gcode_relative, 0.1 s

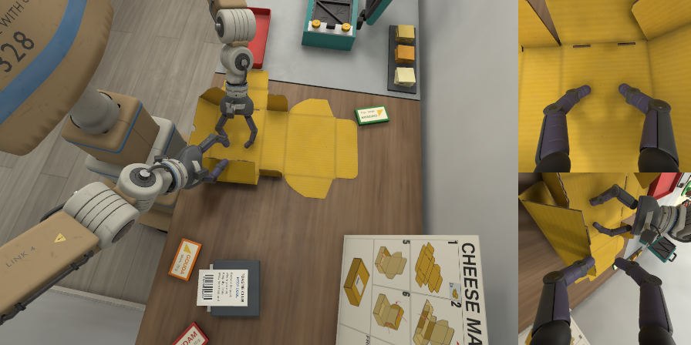R 429 -67 151, 34 66 -67, -5 72 69, 29, tips 0 -23 146, 0 23 147. L 420 28 18, 8 -58 -81, -99 -14 0, 42, tips 0 29 146, 0 -29 147. Base. Camera 584 -284 724, -10 32 -94, 97 25 -2

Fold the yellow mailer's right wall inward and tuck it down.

T1 G91 G1 X2.9 Y-15.6 Z-0.5 A0.0 B0.0 C0.0 S29.1
T2 G91 G1 X0.0 Y0.0 Z0.0 A0.0 B0.0 C0.0 S51.4
